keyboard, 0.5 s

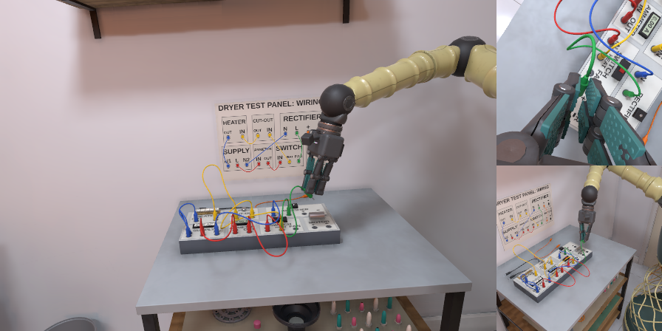R 155 325 805, -28 96 -9, -32 0 95, 10. Camera 499, -2 30 95, 100 6 0

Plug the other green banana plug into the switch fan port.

> a31 f71 w14 k6 q10 j14 x4
